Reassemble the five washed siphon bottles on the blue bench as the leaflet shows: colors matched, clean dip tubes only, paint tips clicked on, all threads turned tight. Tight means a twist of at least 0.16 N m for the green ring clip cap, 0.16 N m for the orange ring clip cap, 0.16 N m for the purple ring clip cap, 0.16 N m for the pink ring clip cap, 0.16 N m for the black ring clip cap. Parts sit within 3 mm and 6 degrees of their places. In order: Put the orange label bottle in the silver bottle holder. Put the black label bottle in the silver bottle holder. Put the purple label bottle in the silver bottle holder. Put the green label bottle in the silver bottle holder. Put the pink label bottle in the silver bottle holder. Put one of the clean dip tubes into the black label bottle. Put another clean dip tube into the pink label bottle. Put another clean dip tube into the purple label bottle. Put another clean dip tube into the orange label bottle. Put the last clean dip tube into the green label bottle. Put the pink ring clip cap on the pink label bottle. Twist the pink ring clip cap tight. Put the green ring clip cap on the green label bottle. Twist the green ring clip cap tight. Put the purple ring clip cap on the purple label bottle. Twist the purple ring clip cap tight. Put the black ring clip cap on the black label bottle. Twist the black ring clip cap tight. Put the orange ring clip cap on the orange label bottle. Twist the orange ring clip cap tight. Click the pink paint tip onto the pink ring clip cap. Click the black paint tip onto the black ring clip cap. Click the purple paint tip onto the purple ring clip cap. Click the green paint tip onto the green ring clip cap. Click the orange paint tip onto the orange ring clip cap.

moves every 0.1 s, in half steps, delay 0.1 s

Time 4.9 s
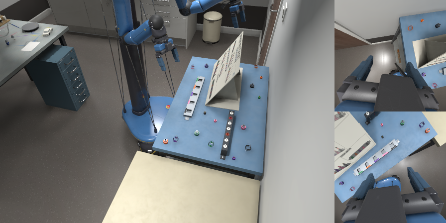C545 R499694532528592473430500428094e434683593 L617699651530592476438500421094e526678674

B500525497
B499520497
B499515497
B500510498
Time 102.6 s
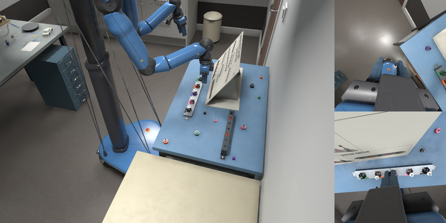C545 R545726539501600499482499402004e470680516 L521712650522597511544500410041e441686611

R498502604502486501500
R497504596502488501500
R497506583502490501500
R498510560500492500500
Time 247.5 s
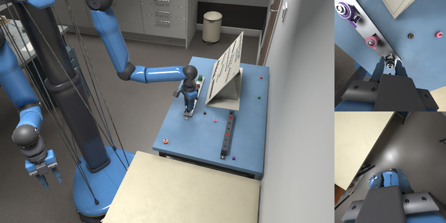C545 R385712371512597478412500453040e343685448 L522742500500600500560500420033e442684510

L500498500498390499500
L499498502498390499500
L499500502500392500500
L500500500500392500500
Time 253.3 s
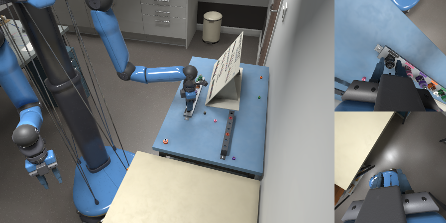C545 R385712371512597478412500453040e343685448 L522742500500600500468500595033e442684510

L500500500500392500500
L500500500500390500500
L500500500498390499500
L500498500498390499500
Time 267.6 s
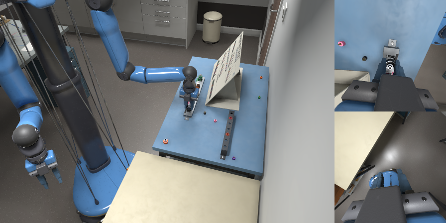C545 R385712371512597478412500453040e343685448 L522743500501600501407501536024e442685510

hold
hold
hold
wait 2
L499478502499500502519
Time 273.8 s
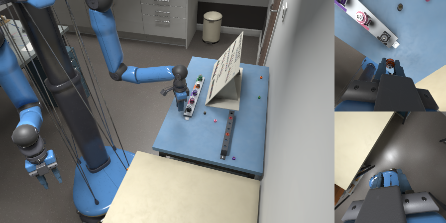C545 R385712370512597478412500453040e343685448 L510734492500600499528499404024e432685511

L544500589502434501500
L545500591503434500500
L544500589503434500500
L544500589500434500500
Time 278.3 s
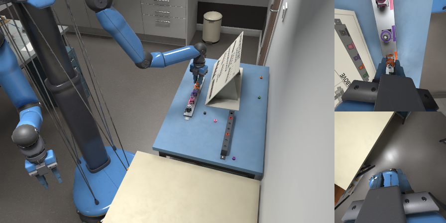C545 R384712370512597478412500453040e343685448 L539742551500600500425500567024e464678524

L498504499500522500500
hold
L500504500500502500500
hold
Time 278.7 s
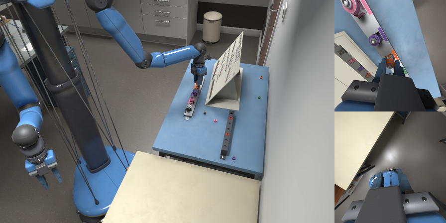C545 R385712371512597478412500453040e343685448 L539742551500600500448500585024e464678524

hold
L500500500
hold
hold
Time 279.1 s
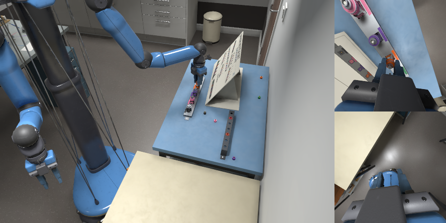C545 R385712370512597478412500453040e343685448 L539742551500600500448500586024e464678524

hold
L500500500500500500510
L500500500500500500509
hold
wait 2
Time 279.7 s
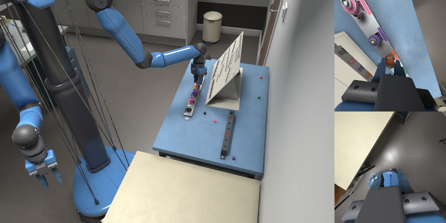C545 R385712371512597478412500453040e343685448 L539742551500600500448500586033e464678524

hold
L500500500500496500500
L500500500500462500500
L500502500500418500500
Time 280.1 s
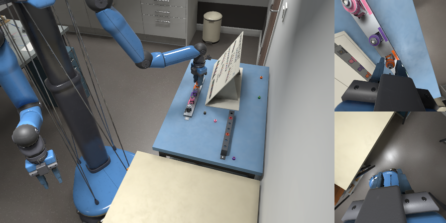C545 R385712371512597478412500453040e343685448 L539742551500600500438500579033e464678524

L498502499500396500500
L500500500500392500500
L500500500500392500500
L500500500500390500500
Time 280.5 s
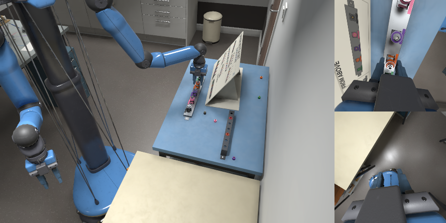C545 R385712371512597478412500453040e343685448 L539743551500600500402500519033e464678524

L500500500500390500500
L500500500500392500500
L500500500500392500500
L500500500500390500500
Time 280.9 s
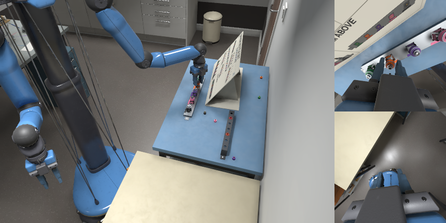C545 R385712371512597478412500453040e343685448 L539743551500600500420500440033e464678524

L500498500500390500500
L500498500500392500500
L498500499500392500500
L498500499500390500500
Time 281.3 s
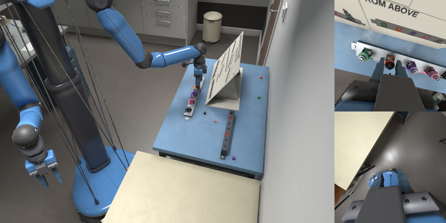C545 R385712371512597478412500453040e343685448 L539743551500600500502500400033e464678524

L500500500500390500500
L500500500500392500500
L500500500500392500500
L499498502500390500500
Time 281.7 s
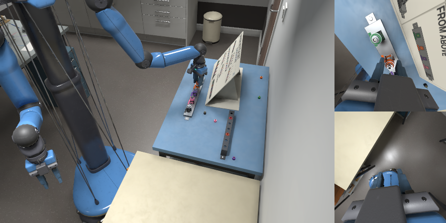C545 R385712371512597478412500453040e343685448 L539743551500600500575500434033e464678524

L499498502500390500500
L500500500500392500500
L500500500500392500500
L500500500500390500500
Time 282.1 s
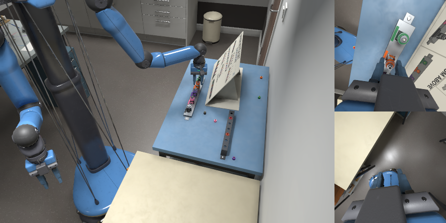C545 R385712371512597478412500453040e343685448 L539743551500600500600500502033e464678524

L500500500500390500500
L500500500500390500500
L500498500500392500500
L500498500500392500500
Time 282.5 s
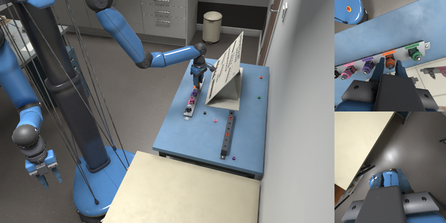C545 R385712371512597478412500453040e343685448 L539743551500600500565500576033e464678524

L500500500501390498500
L500500500500394500467
L500500500500430500500
L500500500502472501500
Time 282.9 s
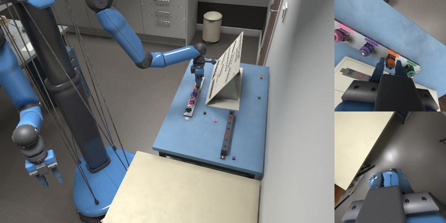C545 R385712371512597478412500453040e343685448 L539743551500600499492501600033e464678524

hold
L500498500500500500500
hold
L500500500500504500500
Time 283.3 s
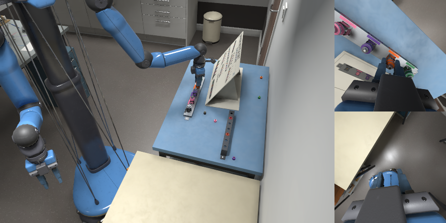C545 R385712371512597478412500453040e343685448 L539743551500600500486500599024e464678524

L500500500500538500500
L500498500500582500500
L500498500500604500500
L500500500498608499500
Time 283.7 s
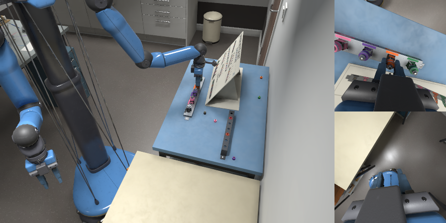C545 R385712371512597478412500453040e343685448 L539743551500600500527500596024e464678524

L500500500498608499500
L500500500500610500500
L500500500500610500500
L500500500500610500500
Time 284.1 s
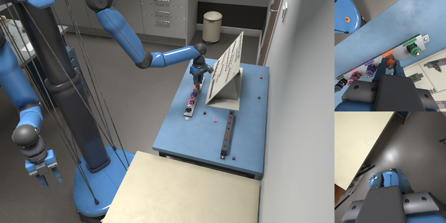C545 R385712371512597478412500453040e343685448 L539743551500600500590500544024e464678524

L500500500500610500500
L500500500500610500500
L501500498498608499500
L501498498497608500500
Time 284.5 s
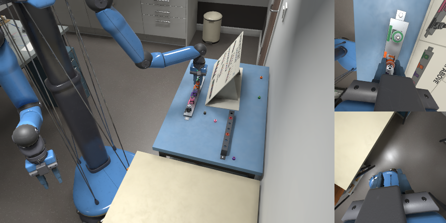C545 R385712371512597478412500453040e343685448 L539743551500600500589500454024e463678524

L501498498500610500500
L501500498500610500500
L501500498500610500500
L500500500498610499500
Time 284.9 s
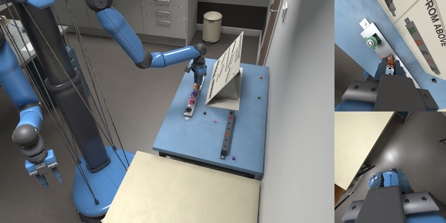C545 R385712371512597478412500453040e343685448 L539743551500600501524501403024e464678524

L500500500497608500500
L501500498499608502500
L500500497500610500500
L500500497500610500500
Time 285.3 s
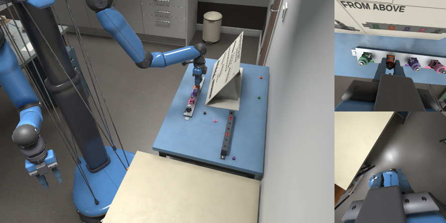C545 R385712371512597478412500453040e343685448 L539743551500600500453500412024e464677524

L498500499500610500500
L498500499499610502500
L498500499499608502500
L498498499497608500500
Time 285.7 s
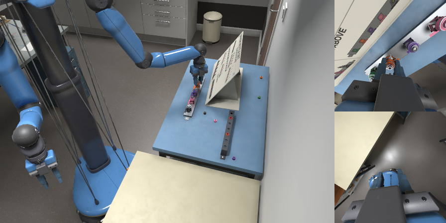C545 R385712371512597478412500453040e343685448 L539743551500600500401500486024e464678524

L498498499498610499500
L498500499500610500500
L498500499500610500500
L500500500500606500500
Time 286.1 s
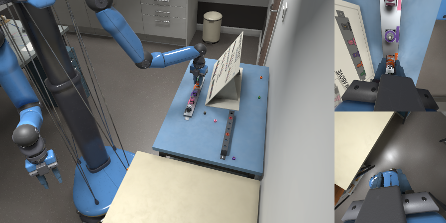C545 R385712371512597478412500453040e343685448 L539743551500600500418500557024e463678524

L500500500500570500500
L500498500500528500500
hold
hold
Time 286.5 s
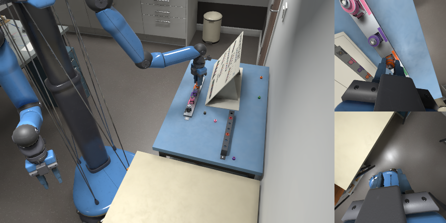C545 R385712371512597478412500453040e343685448 L539743551500600500448500586024e463678524

L500500500500500500510
L500500500500500500509
hold
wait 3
L500498500500496500500
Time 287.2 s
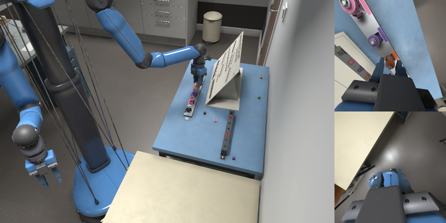C545 R385712371512597478412500453040e343685448 L539743551500600500448500586033e464678524

L500498500500462500500
L500500500500418500500
L500500500500396500500
L500498500500392500500
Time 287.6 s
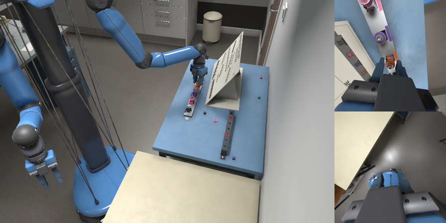C545 R385712371512597478412500453040e343685448 L539743551500600500424500566033e464678524

L500498500500392500500
L500500500500390500500
L498500499500390500500
L498500499500392500500
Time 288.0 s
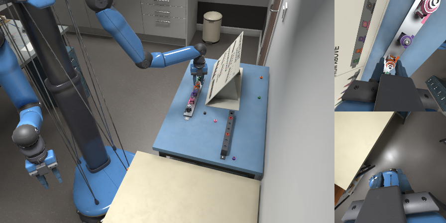C545 R385712371512597478412500453040e343685448 L539743551500600500401500488033e464678524

L499500502500392500500
L499498502500390500500
L500498500500390500500
L500500500500390500500
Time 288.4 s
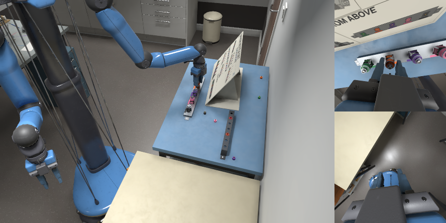C545 R385712371512597478412500453040e343685448 L539743551500600500443500418033e463678524

L500500500500392500500
L500500500500392500500
L500498500500390500500
L500498500500390500500
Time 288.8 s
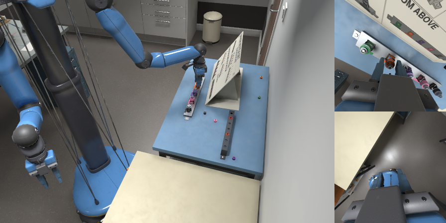C545 R385712371512597478412500453040e343685448 L539743551500600500522500403033e464678524

L500500500500390500500
L500500500500392500500
L500498500500392500500
L500498500500390500500
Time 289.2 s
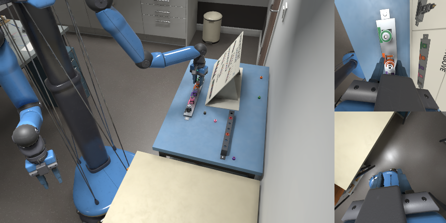C545 R385712371512597478412500453040e343685448 L539743551500600500588500452033e464678524

L500500500501390498500
L500500500501392498500
L500500500500392500500
L499498502500390500500
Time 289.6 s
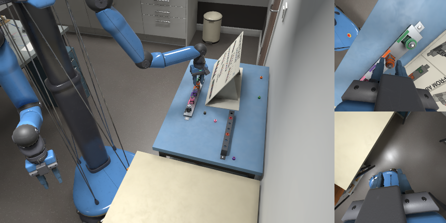C545 R385712371512597478412500453040e343685448 L539743551500600500590500543033e464677524

L499498502500390500500
L500500500500390500500
L500500500500392500500
L498500499501394498467
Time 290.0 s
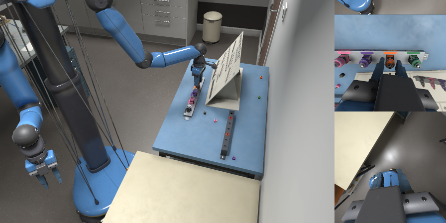C545 R385712371512597478412500453040e343685448 L539743551500600500528500596033e464677524

L498500499501428498500
L500500500500472500500
hold
hold
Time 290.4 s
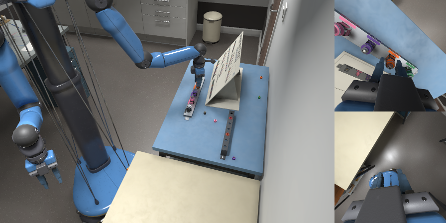C545 R385712371512597478412500453040e343685448 L539743551500600500486500599030e464678524

hold
L500498500500504500500
L500498500500538500500
L500500500500582500500
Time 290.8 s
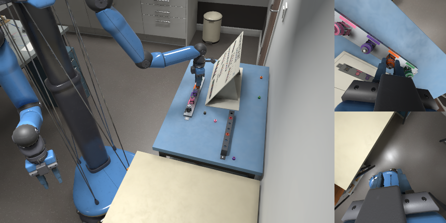C545 R385712371512597478412500453040e343685448 L539743551500600500491500600024e464678524

L500500500500604500500
L500500500500608500500
L500500500500610500500
L500500500500610500500
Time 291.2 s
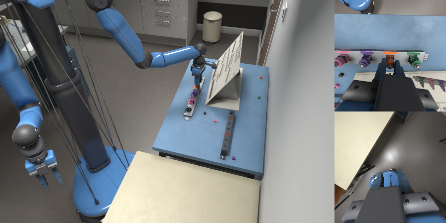C545 R385712371512597478412500453040e343685448 L539743551500600500555500584024e464678524

L500500500500610500500
L500500500499610502500
L500500500499608502500
L500500500498608499500
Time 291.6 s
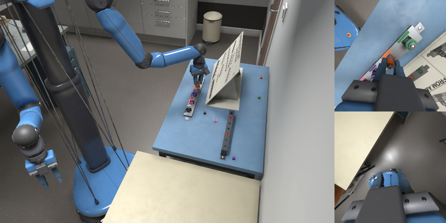C545 R385712371512597478412500453040e343685448 L539743551500600500600500504024e464678524

L500500500498610499500
L501498498500610500500
L501498498500610500500
L501500498500610500500
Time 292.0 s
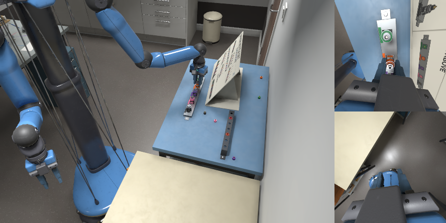C545 R385712371512597478412500453040e343685448 L539743551500600500577500436024e464678524

L500500500500608500500
L500500500500608500500
L500500500500610500500
L500500500500610500500
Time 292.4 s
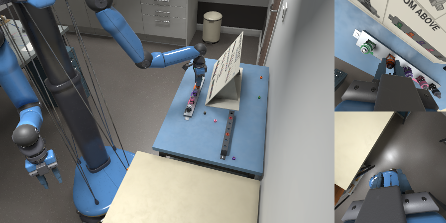C545 R385712371512597478412500453040e343685448 L539743551500600500504500400024e464678524

L500500500500610500500
L500500500500610500500
L500498500500608500500
L500498500500608500500
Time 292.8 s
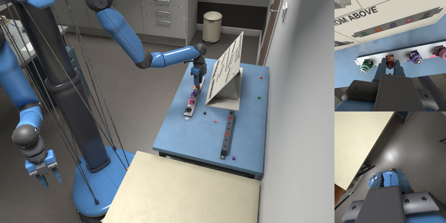C545 R385712371512597478412500453040e343685448 L539743551500600500428500431024e464678524

L500500500500610500500
L500500500500610500500
L500500500500610500500
L500500500500610500500
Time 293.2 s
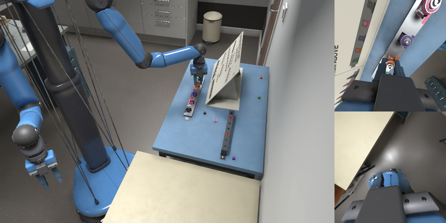C545 R385712371512597478412500453040e343685448 L539743551500600500402500518024e464678524

L500500500500608500500
L500500500500606500500
L500500500500572500500
L500498500500528500500
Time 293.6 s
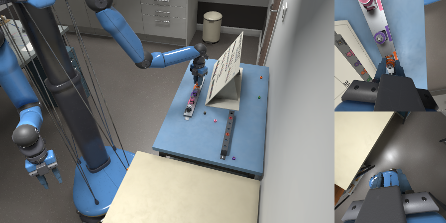C545 R385712371512597478412500453040e343685448 L539743551500600500438500579024e464678524

hold
hold
L500500500500500500510
L500500500500500500509
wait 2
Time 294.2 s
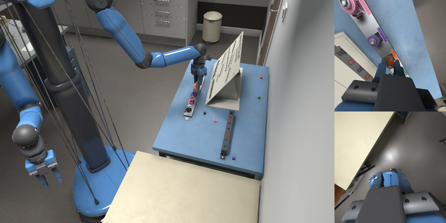C545 R385712371512597478412500453040e343685448 L539743551500600500448500586024e464678524

hold
hold
L500500500500496500500
L500500500500462500500
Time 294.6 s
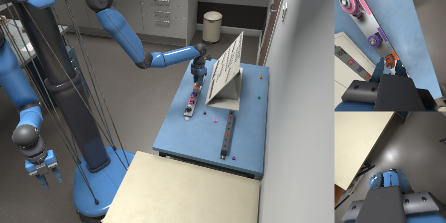C545 R385712371512597478412500453040e343685448 L539743551500600500448500586033e464678524

L500498500500418500500
L500498500500394500500
L500500500500390500500
L498500499500390500500
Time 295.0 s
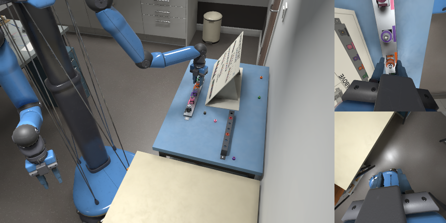C545 R385712371512597478412500453040e343685448 L539743551500600500408500539033e464677524

L500500500500390500500
L500500500500390500500
L500498500500388500500
L500498500500388500500
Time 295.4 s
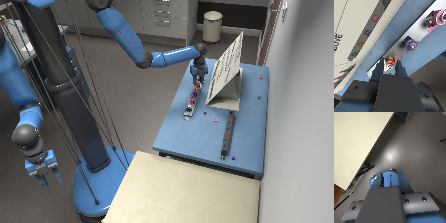C545 R385712371512597478412500453040e343685448 L539743551500600500406500466033e464677524

L500500500500390500500
L500500500500390500500
L498500499500390500500
L500500500500390500500
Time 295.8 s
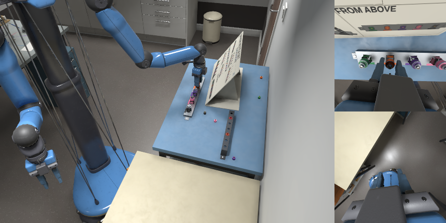C545 R385712371512597478412500453040e343685448 L539743551500600500464500407033e464678524

L500500500500390500500
L500498500500390500500
L499500502500390500500
L499500502500388500500
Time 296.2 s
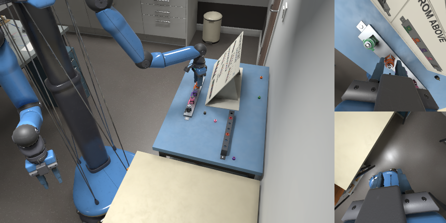C545 R385712371512597478412500453040e343685448 L539743551500600500546500411033e464678524

L500500500500388500500
L500500500500390500500
L500498500500390500500
L500498500500390500500
